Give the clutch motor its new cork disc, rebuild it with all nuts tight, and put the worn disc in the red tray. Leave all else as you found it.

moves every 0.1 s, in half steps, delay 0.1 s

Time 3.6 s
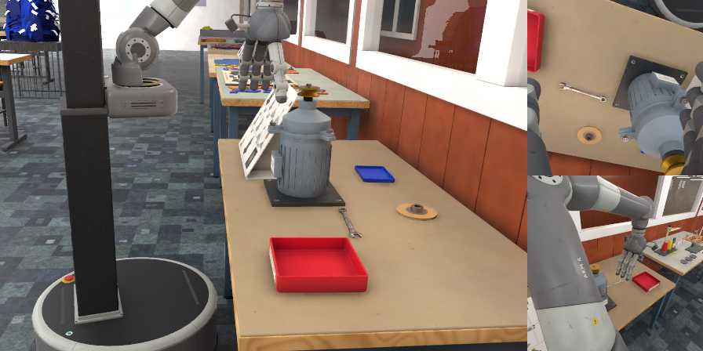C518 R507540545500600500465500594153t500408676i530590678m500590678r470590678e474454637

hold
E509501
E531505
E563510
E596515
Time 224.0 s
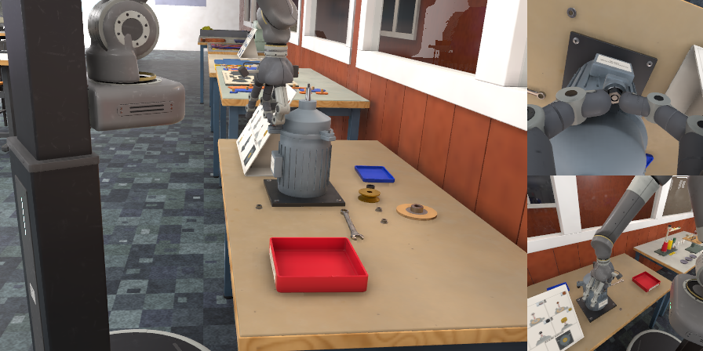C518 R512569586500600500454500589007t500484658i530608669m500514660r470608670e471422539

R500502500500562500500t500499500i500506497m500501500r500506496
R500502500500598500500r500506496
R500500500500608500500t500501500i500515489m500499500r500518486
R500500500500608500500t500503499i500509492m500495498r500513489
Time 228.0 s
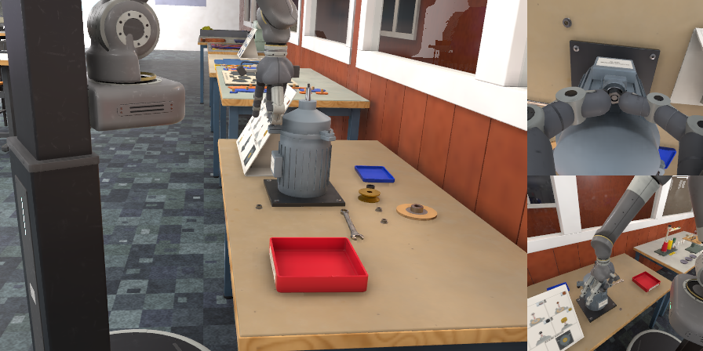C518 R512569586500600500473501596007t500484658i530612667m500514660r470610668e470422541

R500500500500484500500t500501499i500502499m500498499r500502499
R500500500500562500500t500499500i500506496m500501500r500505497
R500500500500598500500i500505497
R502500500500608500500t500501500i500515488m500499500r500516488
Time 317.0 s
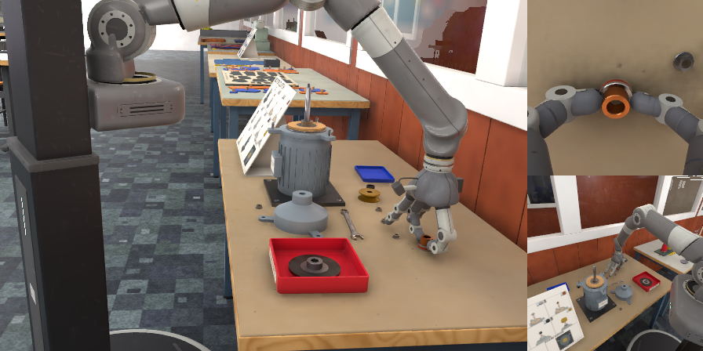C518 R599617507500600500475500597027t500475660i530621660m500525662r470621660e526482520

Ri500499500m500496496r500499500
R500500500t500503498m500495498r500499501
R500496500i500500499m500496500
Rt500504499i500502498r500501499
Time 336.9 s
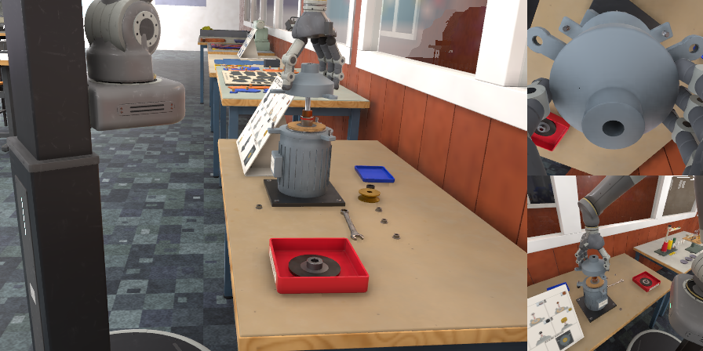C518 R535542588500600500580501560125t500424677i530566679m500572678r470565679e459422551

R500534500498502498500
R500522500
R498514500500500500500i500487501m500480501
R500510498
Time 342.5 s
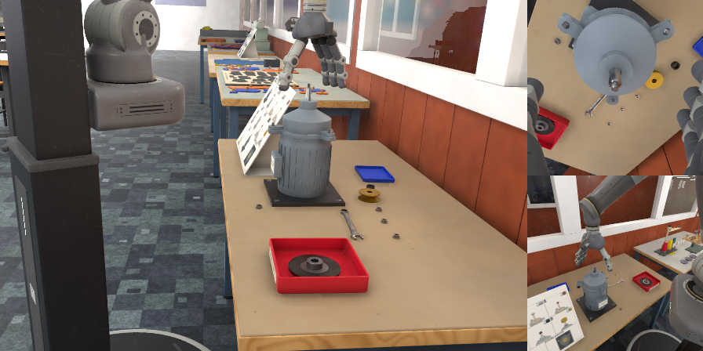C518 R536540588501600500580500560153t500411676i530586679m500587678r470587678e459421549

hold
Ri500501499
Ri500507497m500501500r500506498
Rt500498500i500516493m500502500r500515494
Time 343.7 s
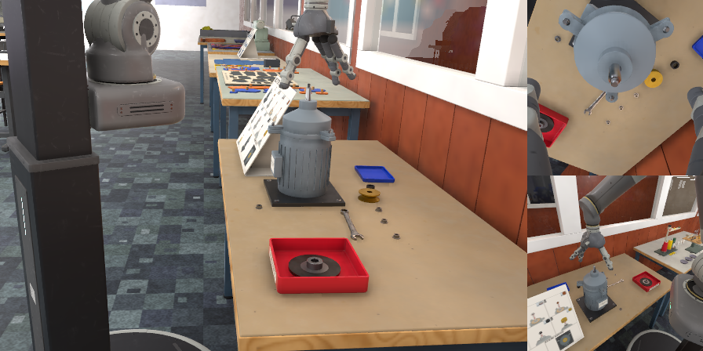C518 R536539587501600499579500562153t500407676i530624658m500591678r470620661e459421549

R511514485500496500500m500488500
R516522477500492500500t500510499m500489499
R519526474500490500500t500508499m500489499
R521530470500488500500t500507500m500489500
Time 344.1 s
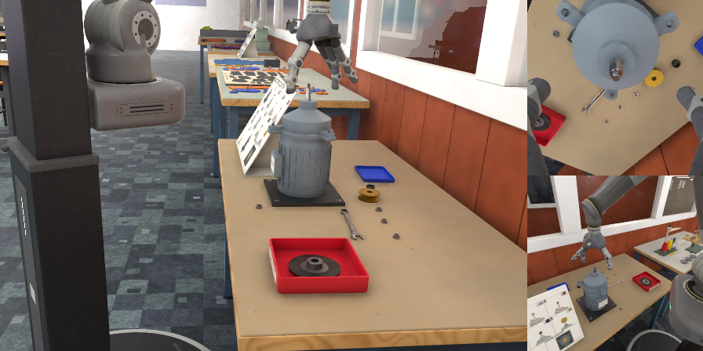C518 R538541585501600499577500563138t500418677i530625657m500579678r470621660e461422550

R525536466500486500500t500506500m500488500
R525538464500486500500t500507500m500487501
R526538462500484500500t500507499m500488500
R526538462500484500500t500508499m500488500
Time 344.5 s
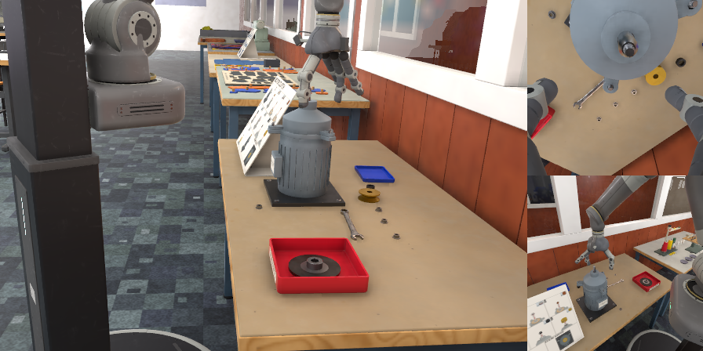C518 R544550577500600499570500572114t500427676i530625657m500563678r470621660e467424550

R528536462500484500500t500508500m500489500e532516505
R528536462500482500500t500509500m500488497
R527538464500482500500t500509500m500488492
R528538462500482498500t500510500m500488487
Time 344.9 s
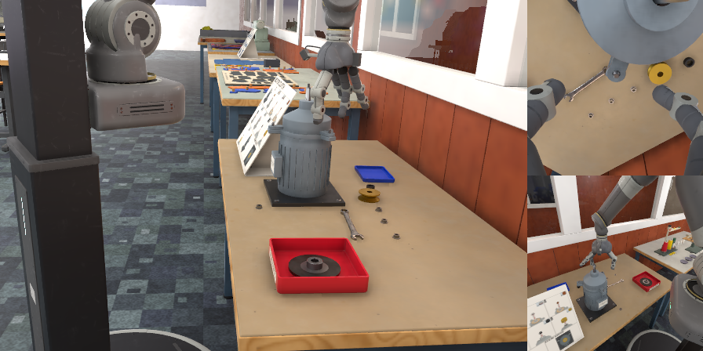C518 R550558569500600499559501581091t500435676i530625657m500549678r470621660e474428551

R526538462500482500500t500510500m500488485
R526536462500482500500t500510500m500489489
R527538464500482498500t500509498m500490494
R527538464502482498500t500512490m500491498
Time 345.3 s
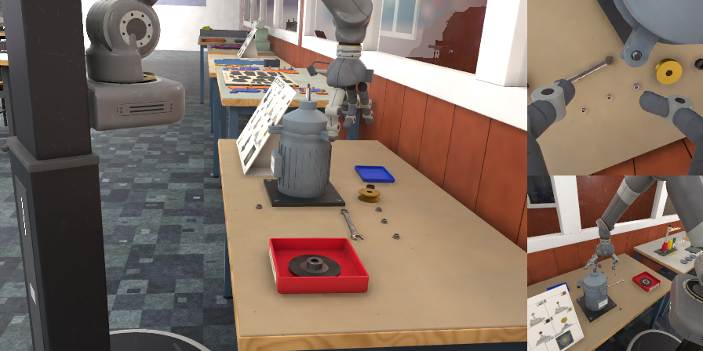C518 R556567560500600499547501588064t500446676i530625657m500533662r470621660e483432549

R526538462502482500500t500512487m500495500
R526538460500482500500t500512484m500495500
R527538464500480500500t500511489
R527536464500482500500t500509494
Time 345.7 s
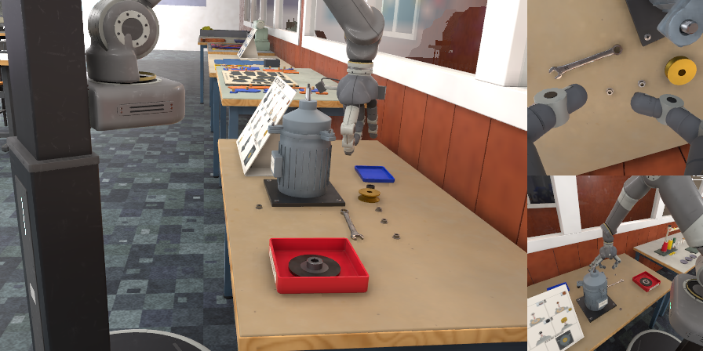C518 R562576552500600500534500594041t500461664i530625657m500525660r470621660e492437546

R526536462500482498500t500507498
R526538462500482498500t500505500
R525538464500482500500t500506501
R527538464500482500500t500503500m500498499r500503498
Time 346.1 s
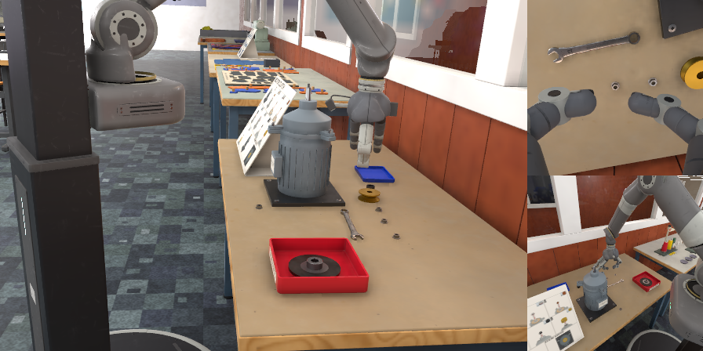C518 R568584544500600500520501598030t500470657i530625657m500523660r470621660e500443541

R528538462500482500500t500502500i500497503r500500499
R528538462500482498500t500499500i500500499m500499500r500503497
R526538462500484498500t500501500i500498501m500498500r500499501e530532479
R526536462500484500500t500502500i500502498m500501501r500503498e528532479
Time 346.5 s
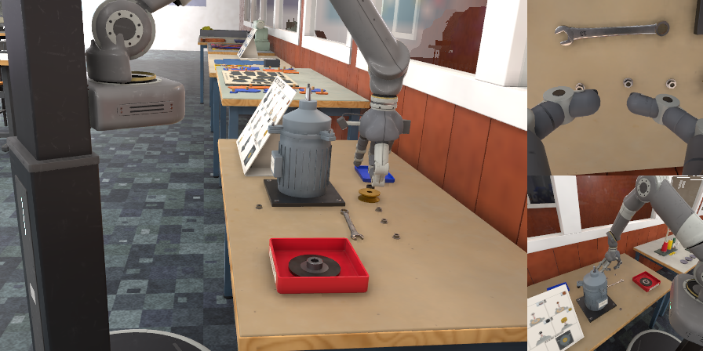C518 R573592536499600499507501600025t500473658i530624658m500522659r470621660e508450535

R527536464500484500500i500503497e529534475
R525538464502486500500i500503497e529534473
R524536464500486498500i500503497
R523532468500488498500i500503497
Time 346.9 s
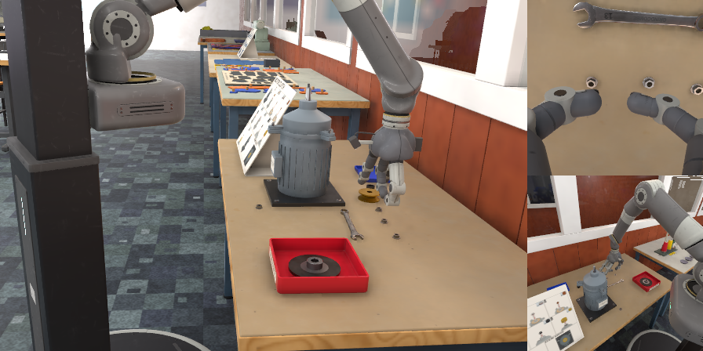C518 R580601527499600500493500600024t500475658i530619662m500522660r470625657e515458530

R521528474500490498500i500503497
R516522477500492500500
R512518481500494500500i500503497
R507510491i500505496
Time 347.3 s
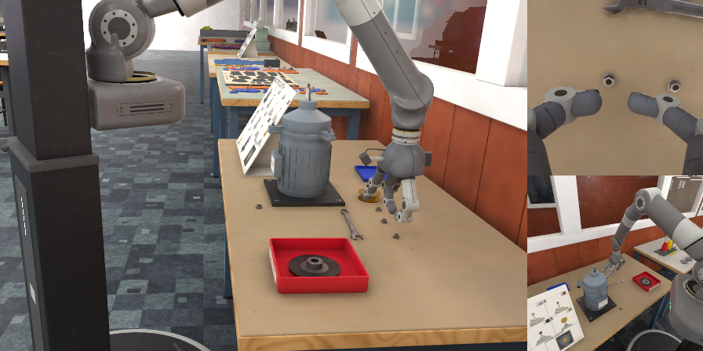C518 R584608521499600500485500599024t500475658i530616664m500522660r470625657e519465525

hold
hold
Ri500505496
R500502500i500504496
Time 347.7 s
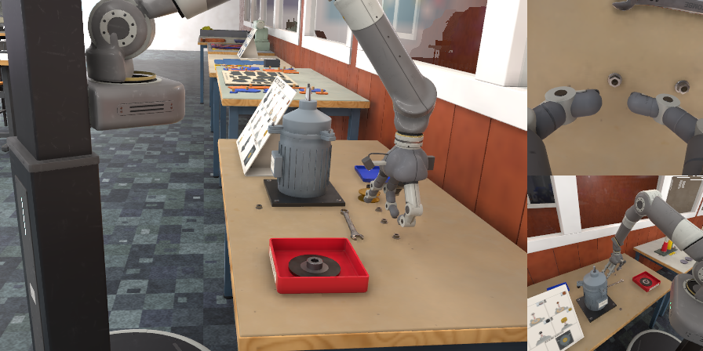C518 R585609520499600500484500599024t500475658i530620661m500522660r470625657e520466524

R500516502
R502532502500498498500i500504496
R502536500i500503497
R500530500
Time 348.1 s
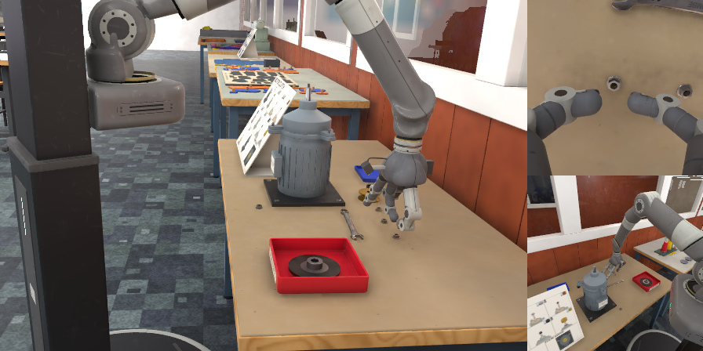C518 R585613520500600500483500599024t500475658i530621661m500522660r470625657e521468524

R500522502
R500516502i500503497
hold
Ri500503497
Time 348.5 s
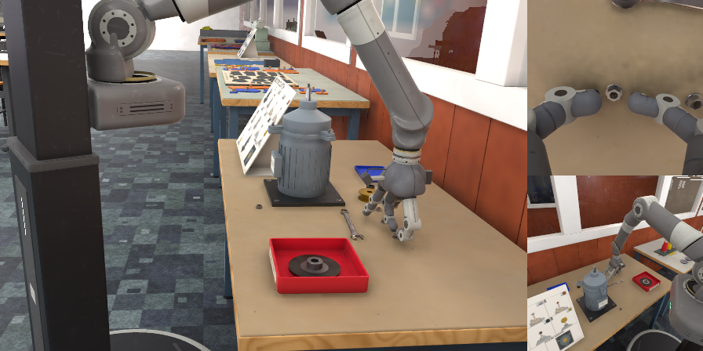C518 R585618520500600500483500599024t500475658i530620661m500522660r470625657e523472524

Ri500503497
Rt500505500i500506495m500495500
hold
R500500500m500495500
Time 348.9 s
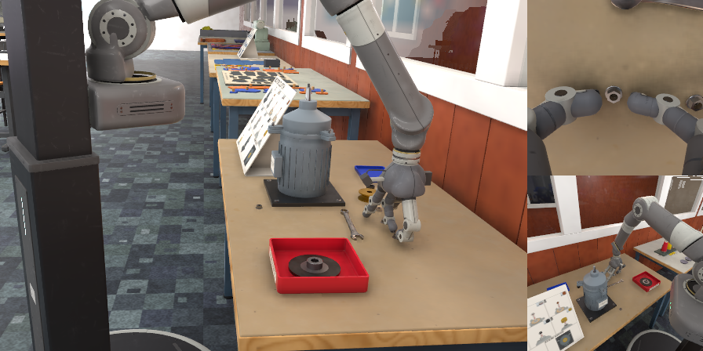C518 R585618520500600500483500599024t500475658i530618663m500522660r470625657e523472524

Rt500504500m500495500
Rm500495500
Rt500503500m500495500
Rt500504500m500495500
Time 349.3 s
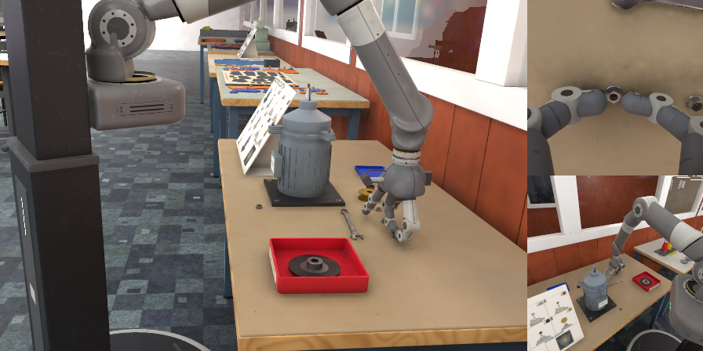C518 R585618520500600500483500599013t500480658i530624657m500516660r470625657e523472524

Rt500504500m500495500
Rt500504500m500495500
Rt500500499m500498499
Rt500502498i500498501m500495497r500498501
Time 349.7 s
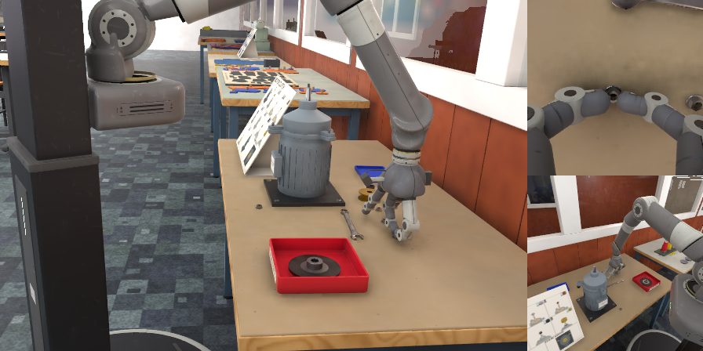C518 R585618520500600500483500599006t500483659i530624657m500512661r470625657e523472524

Rt500504497i500494505m500493495r500494505
Rt500505497i500492506m500492495r500492506
Rt500506497i500492506m500491495r500492506
Ri500492506r500492506
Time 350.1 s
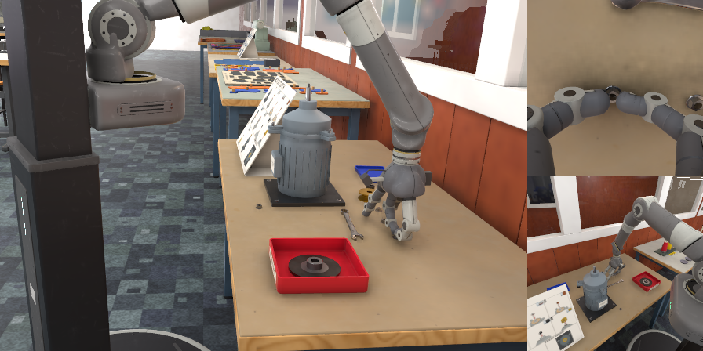C518 R585618520500600500483500599006t500483658i530620661m500511660r470620661e523472524

Ri500492505r500492505
Ri500492505r500492505
R500496500i500492505r500492505
R500490498i500492505r500492505
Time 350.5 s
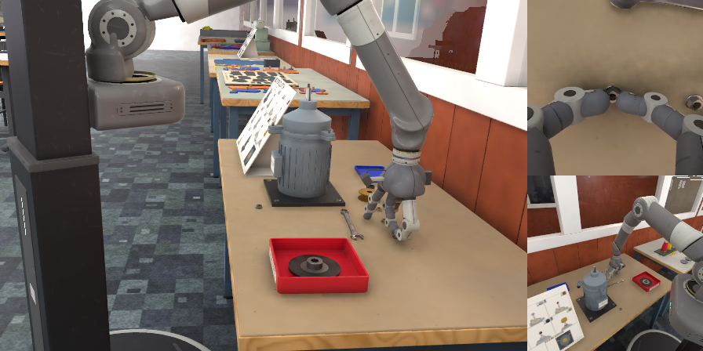C518 R585618520500600500483500599005t500483659i530611667m500511660r470611667e523472524

R498480500i500492505r500492505
R496468500i500492505r500492505
R486456497500498500500i500491504r500491504
R471448493
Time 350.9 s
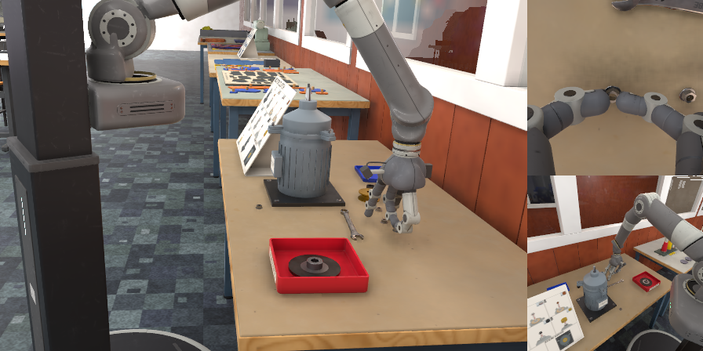C518 R585614520500600500483500599005t500483659i530602673m500511660r470602673e521469524

R451444489500498500500
R431444485500496502500
R417448484500494502500
R411452486500494502500e446428497
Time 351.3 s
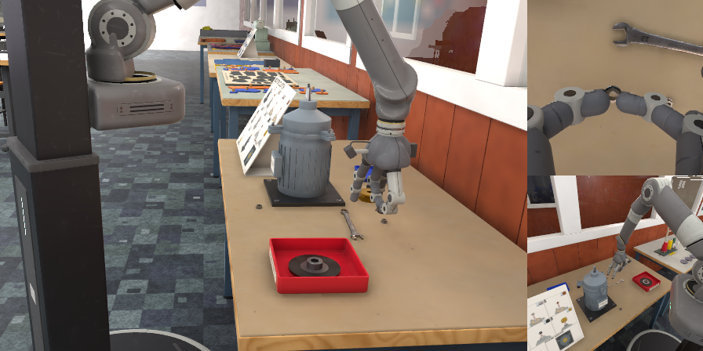C518 R575602518501600500481500598005t500483659i530595676m500511660r470595676e514454522

R406456491500494502500e442434500
R404460497500496502500e440438496
R403460501500496502500
R405460507500494502500
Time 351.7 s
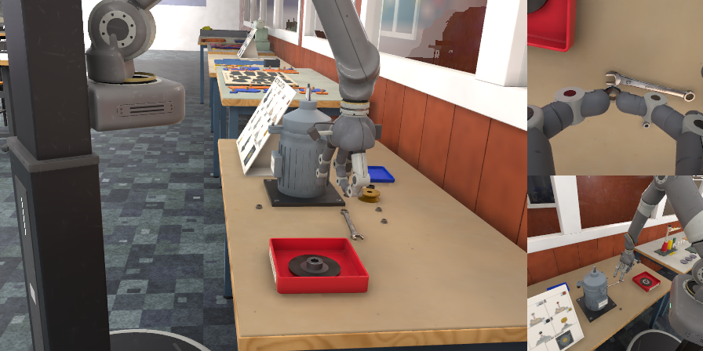C518 R551591516501600500476500597005t500483659i530595676m500511660r470595676e501439521

R408460519500492502500
R411458528500494502500
R416454538500494502500
R423454549500494502500
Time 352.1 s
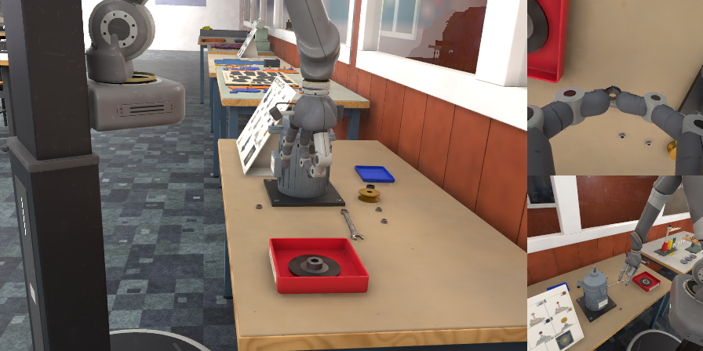C518 R531581520501600500471500596005t500483659i530595676m500511660r470595676e485427521

R432454560500494502500
R441454569500494502500
R452456578500494502500
R462456587500494502500
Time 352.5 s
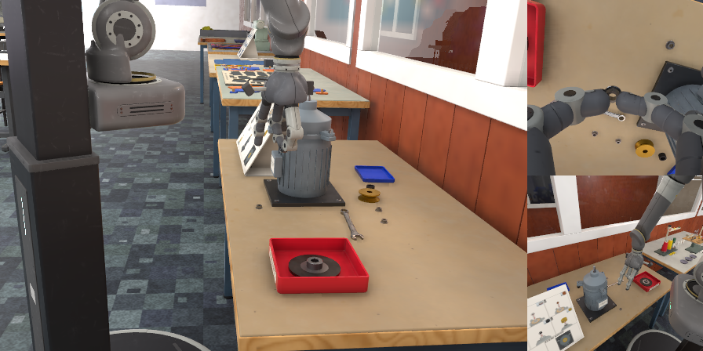C518 R516571534501600500466500594005t500483659i530595676m500511660r470595676e467418524

R471458592500494502500
R481462593500494502500
R489466595500494502500
R493470600502494502500
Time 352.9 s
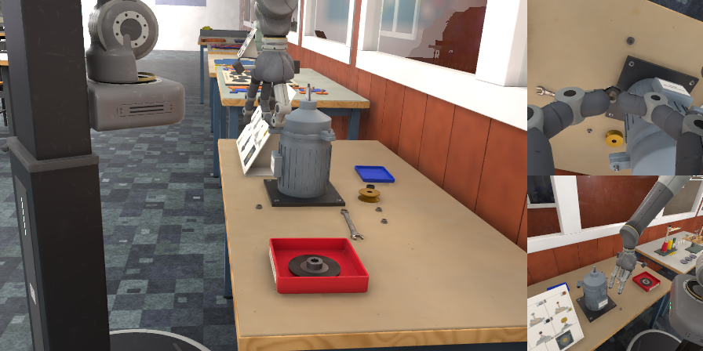C518 R510562555501600499462501593005t500483659i530595676m500511660r470595676e456415527

R499478598
R503488597502496500500
R506498585500494500500
R506510569
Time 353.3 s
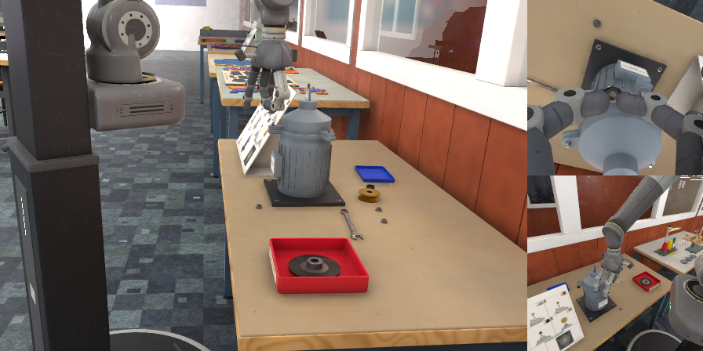C518 R510558576500600499459501591005t500483659i530595676m500511660r470595676e457416533

R507522549502498500500
R505532531
R503528514502498500500
R502514504
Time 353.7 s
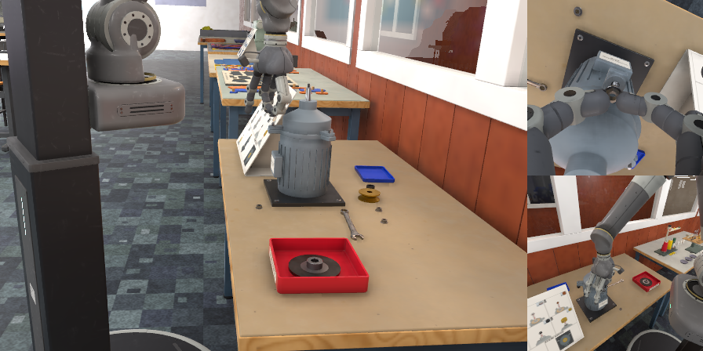C518 R511562586500600499457501590005t500483659i530595676m500511660r470595676e463420541

hold
hold
R500498500
R500502502
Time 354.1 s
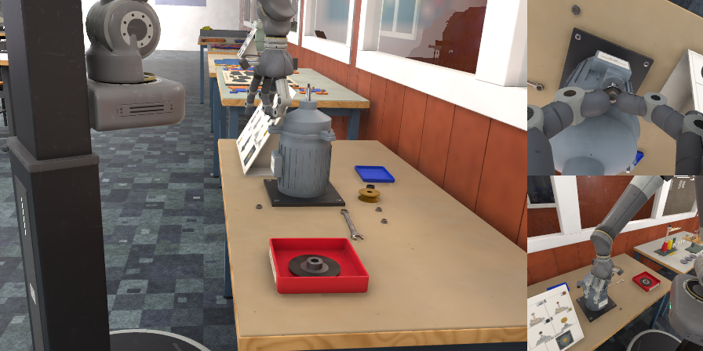C518 R511564586500600500457500590005t500483659i530595676m500511660r470595676e464420542

R502506502
R502510502
R502510500e501502510
R500508500
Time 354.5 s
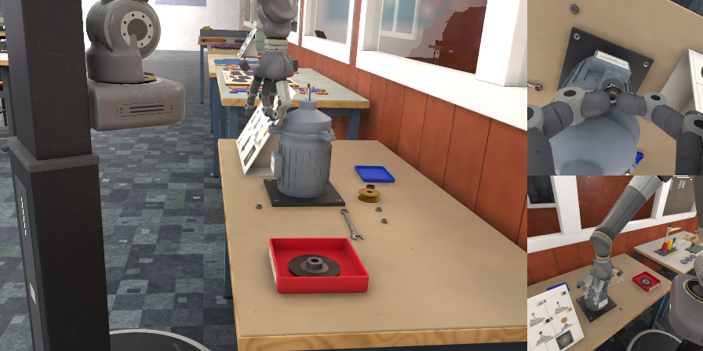C518 R512565587500600500457500590005t500483659i530595676m500511660r470595676e465421542

R500508500
R500506500
R500504500
R500504500
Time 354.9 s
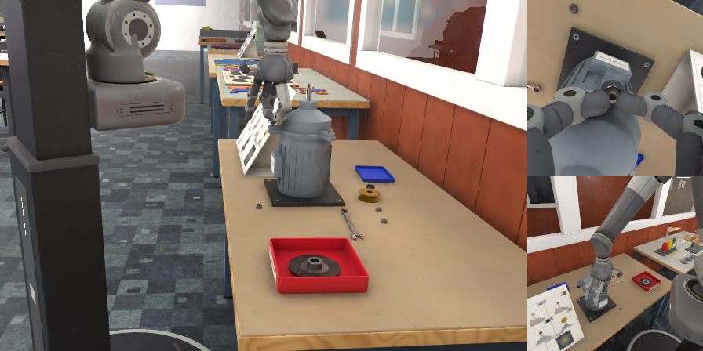C518 R512567587500600500457500590005t500483659i530595676m500511660r470595676e465422544

R500504500
hold
hold
R500500500502534500500
R500500500502568500500t500507496i500499501r500500501
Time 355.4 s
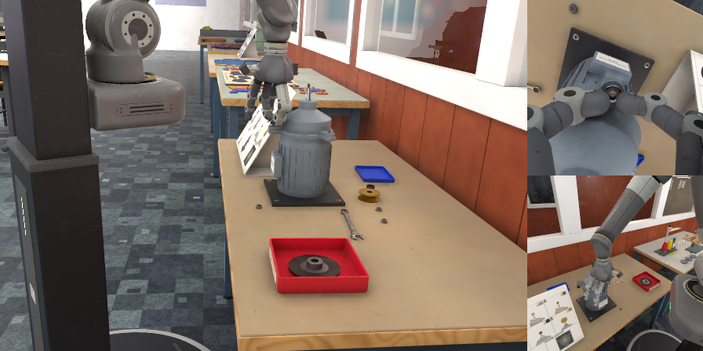C518 R512567587500600500457500590005t500483659i530595676m500511660r470595676e466422544

R500500500500578500500
R500500500500578500500
R500500500500578500500
R500500500500566500500t500505497m500493497
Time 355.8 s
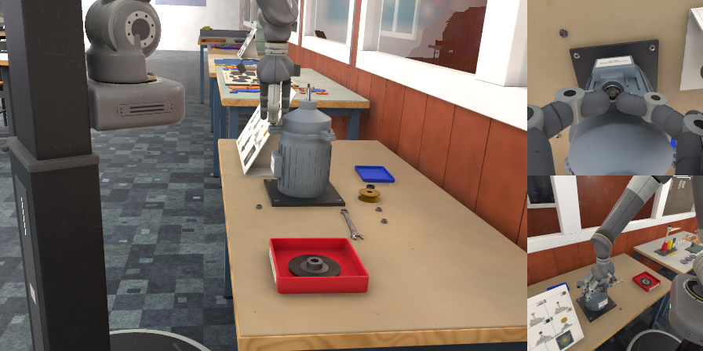C518 R512567587500600500511500599005t500483659i530594676m500511661r470595676e463422547

R498500500500502500500t500502499m500498499
R500500498500436500500t500499500m500501500r500498501
R502500496500404500500t500498500m500503500
R502502498500396500500t500502499i500530481m500497499r500529481
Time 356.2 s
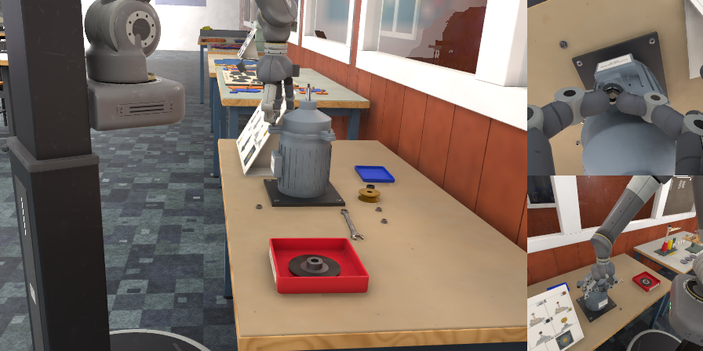C518 R512567587500600500514500599006t500482659i530594676m500511661r470596676e463422547

R498502498500394500500t500505498i500527483m500493497r500526483
R498500498500408500500t500507497i500515491m500490496r500514491
R500500498500484500500i500495503m500490495r500499500
R500502498500564500500i500492506r500496503
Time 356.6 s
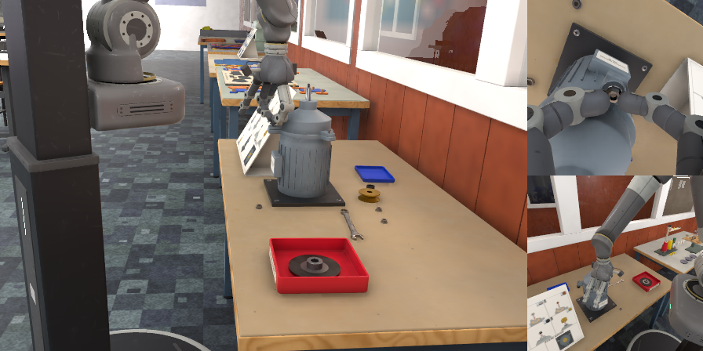C518 R512568586500600500441500581007t500483658i530618662m500513661r470617663e467422542

R500502498500602500500i500492505m500489494r500499501e480500524
R500502498500610500500t500506496i500492505r500499500
R500502498500608500500i500492505r500499500
R500502498500592500500t500505498i500495503m500491496
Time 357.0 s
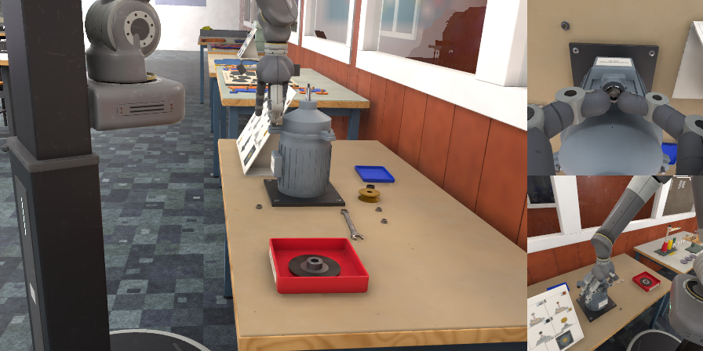C518 R512568586500600500500500600006t500483659i530608669m500513661r470610669e464422546

R500502498500518500500t500502499i500501499m500497498r500500501
R498502500500440500500t500499500i500505497m500501500r500501500
R498502498500404500500t500497500m500502500
R498500500500396500500t500502499i500519487m500498499r500515488
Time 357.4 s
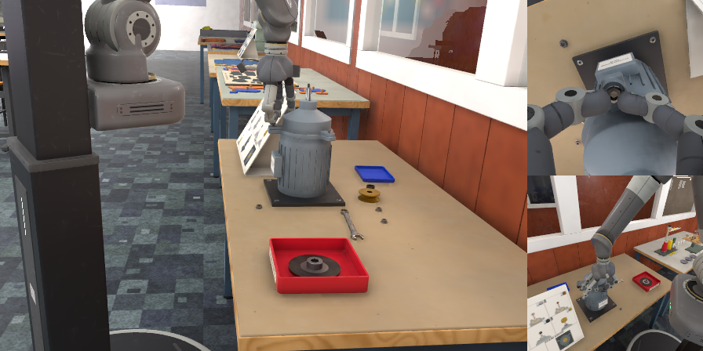C518 R512568586500600500514500599006t500483658i530606670m500512661r470609669e463422547

R498500500500394500500t500504498i500514490m500493497r500513490
R500500500500408500500t500505498i500505496r500508494
R502500500500484500500t500505498i500498502m500493497r500500499
R500500500500566500500i500497502m500492496r500495504
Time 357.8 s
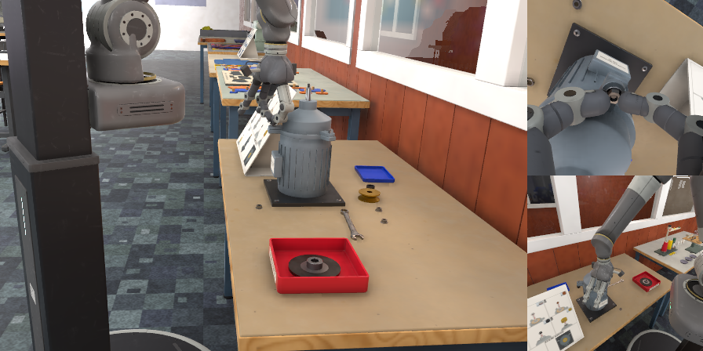C518 R512568586500600500441500581007t500483658i530619662m500513661r470621660e467422543

R500500500500602500500t500505497i500499501m500491495r500494505
R502502500500606500500t500506497i500498502m500490495r500496503
R502502500500606500500i500498501r500497502
R500500498500590500500t500505497i500498501m500492496e482502522
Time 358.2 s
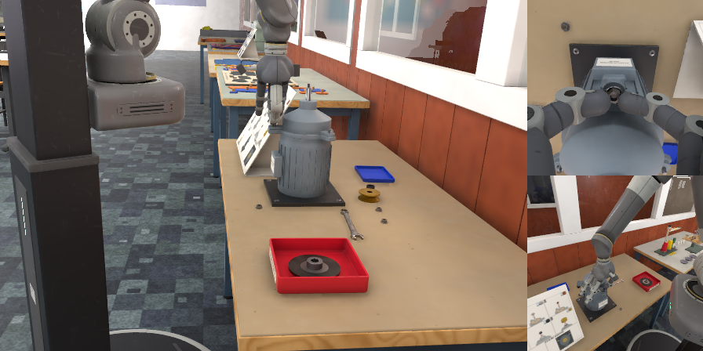C518 R512568586500600500501500600007t500483658i530613667m500513661r470613667e464422546

R500500498500516500500t500502499i500501500m500497499r500501500
R500502500500436500500t500499500m500501500r500502498
R500500498500402500500t500498500i500501500m500502500
R500500498500394500500t500501499i500512490m500498499r500512490
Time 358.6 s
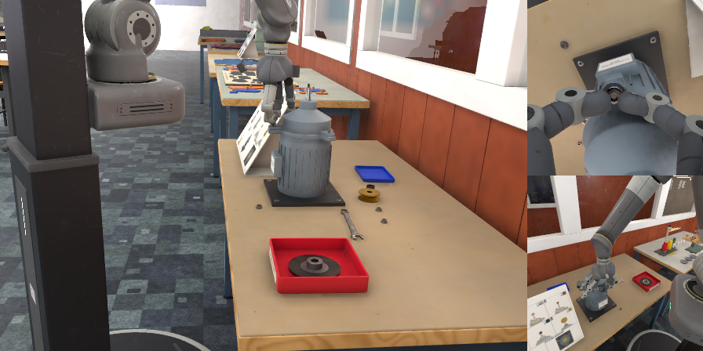C518 R512568586500600500515500599006t500484658i530613667m500513661r470613667e463422547

R498500500500392500500t500504498i500511491m500493497r500513490
R500500500500408500500i500506495r500510492
R500500500500484500500i500498502m500493497r500501499
R500500500500566500500t500505498i500494505m500492496r500496503
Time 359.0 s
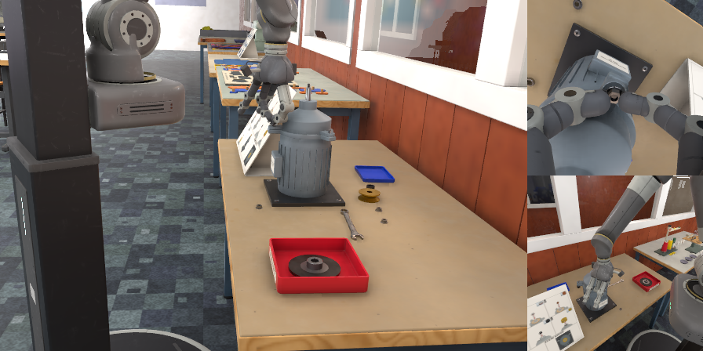C518 R512568586500600500447500585007t500483658i530622660m500513661r470620662e467422543

R500502500500602500500i500493506m500491496r500492506
R500502500500606500500i500493505m500491495r500492506
R500500500500606500500t500506497i500494504m500490495r500492506
R500502500500590500500t500505498m500492496r500495503
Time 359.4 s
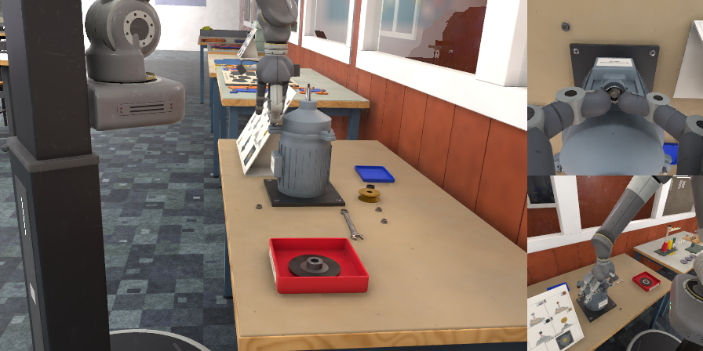C518 R512568586500600500501500600007t500484658i530614666m500513661r470614666e464422546

R500502500500516500500t500502499i500505497m500497499r500501499
R500500500500436500500t500499500i500509494m500501500r500505496
R500500500500400500500t500498500m500502500e509500487
R498500500500392500500t500501499i500515488m500498499r500513490
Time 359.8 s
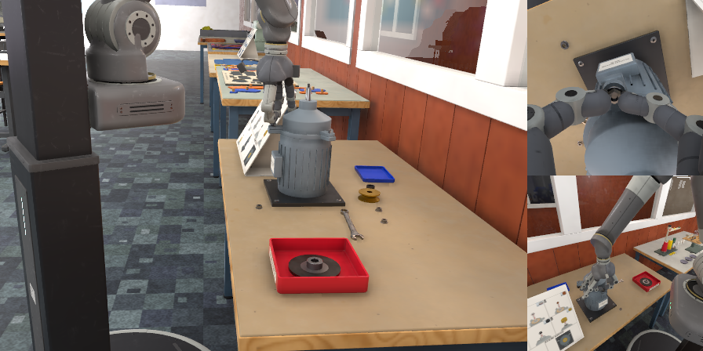C518 R512568586500600500515500599006t500484658i530610669m500513661r470611667e464422547

R498500502500392500500t500504498i500510492m500494497r500508494
R502500500500408500500t500505498i500503497m500492497r500499500
R502500500500484500500i500496503m500492496r500494504
R500500500500566500500t500505497i500492506r500492506
